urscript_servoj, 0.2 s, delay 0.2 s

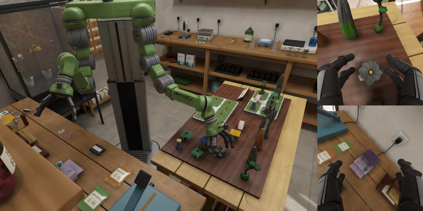R joints -11 -6 52 98 120 126 -152, 587 -162 300, 69 -13 -71, 20 -91 36, 126, tips 18 -74 147, 18 74 147, -18 74 147, -18 -74 147. L joints 39 8 36 55 19 -73 111, 562 594 55, 45 39 -80, 65 -76 0, 74, tips 18 45 147, 18 -45 147, -18 -46 147, -18 46 147. Torso joints 786. Base. Camera 1271 336 793, -83 -6 -55, -4 100 -5
servoj([-0.1977, -0.1066, 0.9100, 1.7086, 2.1019, 2.1908, -2.6473]) # right
rq_move(0) # right
set_thumb([0.018, -0.074, 0.147]) # right
set_index([0.018, 0.074, 0.147]) # right
set_middle([-0.018, 0.074, 0.147]) # right
set_ring([-0.018, -0.074, 0.147]) # right
servoj([0.6828, 0.1399, 0.6264, 0.9520, 0.3366, -1.2722, 1.9459]) # left
rq_move(106) # left
set_thumb([0.018, 0.045, 0.147]) # left
set_index([0.018, -0.045, 0.147]) # left
set_middle([-0.018, -0.046, 0.147]) # left
set_ring([-0.018, 0.046, 0.147]) # left
set_torso([0.786])
set_base([0.000, 0.000, 0.0000])

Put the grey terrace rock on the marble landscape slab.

servoj([0.7656, 0.1958, 0.6100, 0.9010, 0.6105, -1.3545, 1.5395]) # left
rq_move(105) # left
set_thumb([0.018, 0.045, 0.146]) # left
set_index([0.018, -0.045, 0.146]) # left
set_ring([-0.018, 0.045, 0.147]) # left
set_base([0.000, 0.000, -0.0002])
